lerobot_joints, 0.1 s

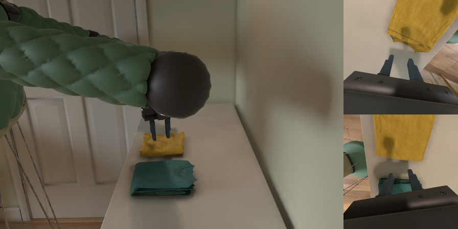R joints 79 24 -102 114 73 -77 -5, 593 75 860, 1 5 -100, 99 14 2, 38. L joints 59 60 -75 118 69 -87 -31, 646 308 862, 1 3 -100, -100 -4 -1, 38. Torso joints 725. Base. Camera 493 -974 1314, 13 93 -34, 99 -15 -5
{"right_j1.pos": 79.3, "right_j2.pos": 23.9, "right_j3.pos": -101.7, "right_j4.pos": 114.3, "right_j5.pos": 72.7, "right_j6.pos": -76.7, "right_j7.pos": -5.0, "right_grip.pos": 35, "left_j1.pos": 58.7, "left_j2.pos": 60.2, "left_j3.pos": -75.4, "left_j4.pos": 117.9, "left_j5.pos": 68.9, "left_j6.pos": -86.7, "left_j7.pos": -31.2, "left_grip.pos": 35, "t1.pos": 724.8, "forward.pos": 0.0, "left.pos": 0.0, "turn_left.pos": 0.0}

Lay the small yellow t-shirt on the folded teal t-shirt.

{"right_j1.pos": 78.7, "right_j2.pos": 24.0, "right_j3.pos": -101.2, "right_j4.pos": 114.8, "right_j5.pos": 72.5, "right_j6.pos": -77.1, "right_j7.pos": 0.9, "right_grip.pos": 35, "left_j1.pos": 59.3, "left_j2.pos": 59.7, "left_j3.pos": -75.9, "left_j4.pos": 117.5, "left_j5.pos": 68.6, "left_j6.pos": -86.8, "left_j7.pos": -36.3, "left_grip.pos": 35, "t1.pos": 724.6, "forward.pos": 0.0, "left.pos": 0.0, "turn_left.pos": 0.0}
